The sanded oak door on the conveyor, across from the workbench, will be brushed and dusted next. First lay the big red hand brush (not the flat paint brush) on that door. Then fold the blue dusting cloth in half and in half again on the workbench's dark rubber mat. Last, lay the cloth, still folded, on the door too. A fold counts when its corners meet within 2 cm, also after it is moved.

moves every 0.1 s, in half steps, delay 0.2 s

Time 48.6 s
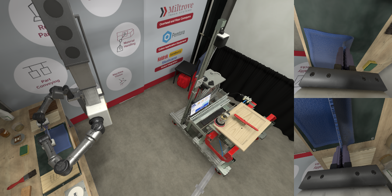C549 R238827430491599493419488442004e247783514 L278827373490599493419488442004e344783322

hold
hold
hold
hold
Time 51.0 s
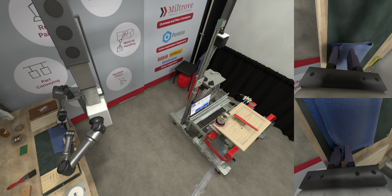C549 R260848444463589473428454448018e252798534 L299848390463589473428454448031e342797325

R510484507e497482503 L510482507
R509474505502498499500e496478502 L508472507502500499500
R503468503506494495500e497476497 L503462503506500493500
R500468500512490488500e495472494 L500454496510500484500
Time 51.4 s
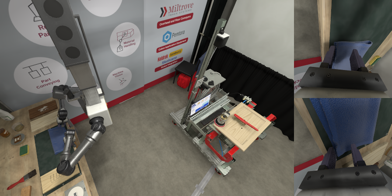C549 R261845446463589473428454448044e252797535 L301845391463589473428454448044e341797325

R492466497519486483500e492464488 L498442486517502479503
R489466494522482481500e491460484 L500432471521504478513
R489476494520474486500 L510436445523508483500
R492490497515466493500 L519446421526512490524
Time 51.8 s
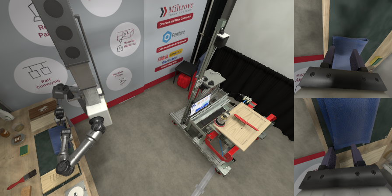C549 R261838446473594480429466438044e251790534 L301834389473595482423467445044e343790323

R493498499512464497500 L526454407526514495500
R490500498512464497500 L525456405527514497523
R486502498510462498500 L523454406527514497500
R484504498510462498500 L523454406526514495515
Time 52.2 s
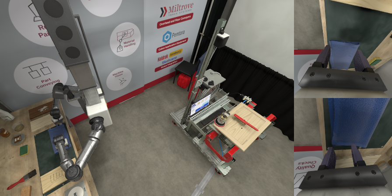C549 R259836445482597485445477420044e250786532 L306823373479598502416483448070e367783313

R487504499512464497500 L523456406524514496500
R486504498512464497500 L521458411523514496506
R486506498510462498500 L517466431519510498500
R486508498510462498500 L512476453514508498500
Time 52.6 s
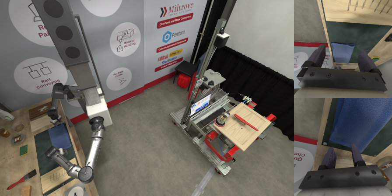C549 R256836445488599489468486406044e249785531 L311813353483596523411495454093e390781310

R488508497508462499500 L507490477
R489506494505464498500 L503498492
R489508494500462496500
R486510493498462495500
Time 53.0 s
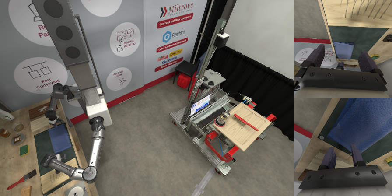C549 R253838444492599492496492400044e249784529 L313808344486594532409500459094e397781310

R488512492495462494500e501504502
R490512492495462494500e500500500
R490512492495462494500e500504500
R490512492495462494500e500512496
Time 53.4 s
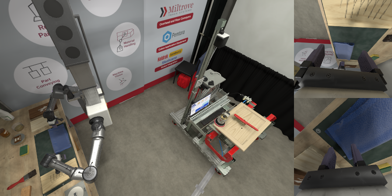C549 R251840442499599489523490403044e249785529 L313808344486594531409500458094e397781310

R490512492493464494500
R491512491494466496500
R492508493497472497500
R496506495498480496500
